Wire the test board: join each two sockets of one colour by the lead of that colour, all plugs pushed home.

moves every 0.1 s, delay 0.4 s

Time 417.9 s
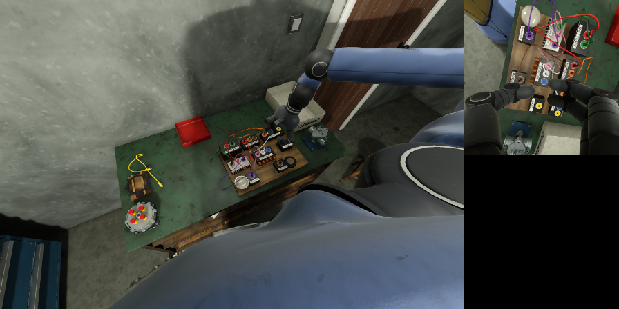C558 R550669381486599501438490578022t500476659i515521660m485521660e663562342 E476558

R492496500e494495507
Re502502499
hold
hold
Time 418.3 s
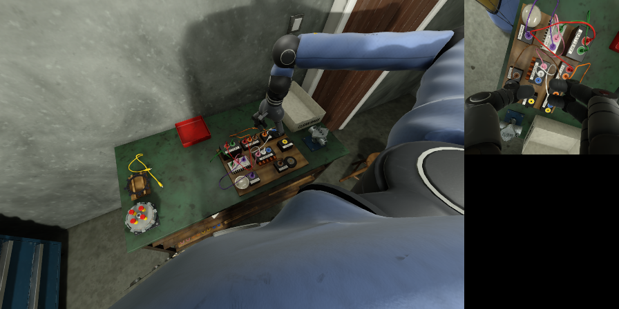C558 R540665384499600500431499573022t500476659i515521660m485521660e644563364 E476558

hold
hold
R498499498500500500500
hold
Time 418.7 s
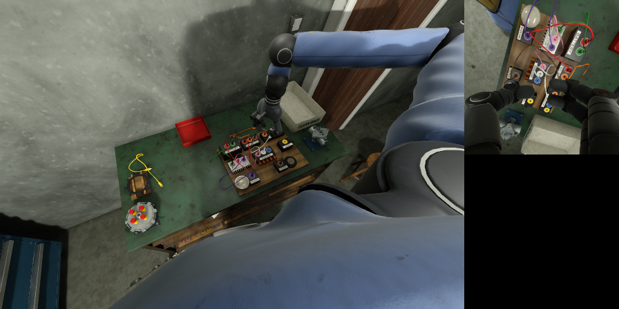C558 R538664384500600500431500572022t500476659i515521660m485521660e642562366 E476558

R499499498
hold
hold
hold
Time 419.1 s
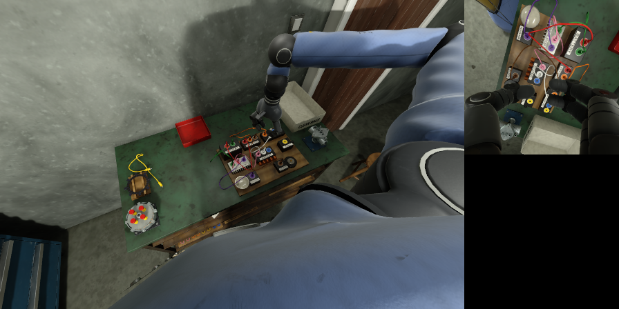C558 R538664384500600500431500572022t500476659i515521660m485521660e641562366 E476558

B496500500
B489501500
B481503500
B472504500
B463505500
B456506500
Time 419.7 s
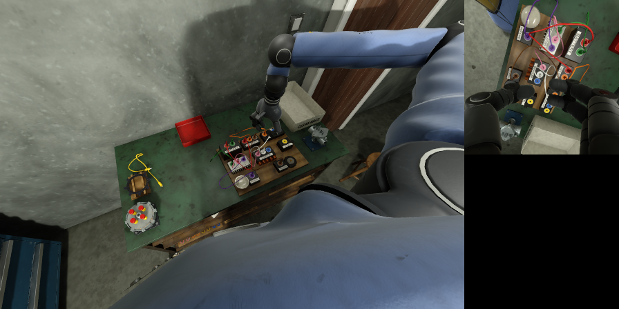C558 R538665384500600500431500572022t500476659i515521660m485521660e642562366 E476558

B450506501
B444507501
B440508500
B435509500
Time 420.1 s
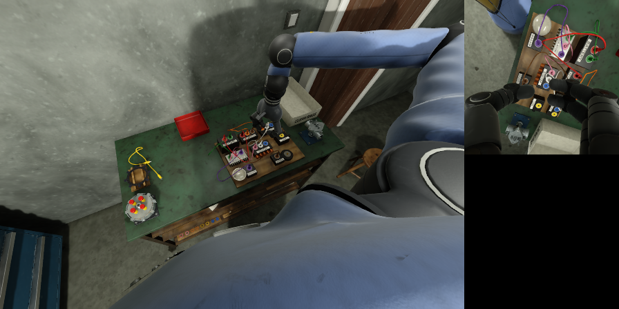C558 R538664383500600500431500572022t500476659i515521660m485521660e641562367 E476558

B433509500
B433509500
B433508500
B434508500
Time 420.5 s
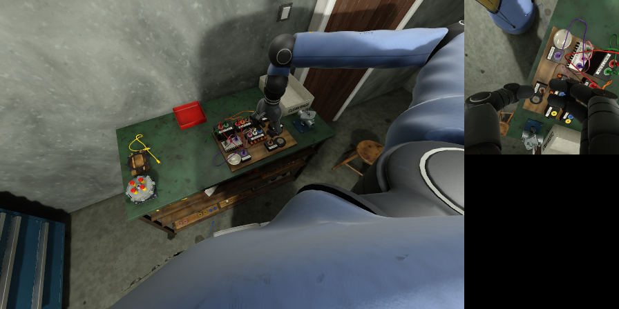C558 R538665384500600500431500572022t500476659i515521660m485521660e641562369 E476558

B436508500
B441508501
B445507501
B450507500
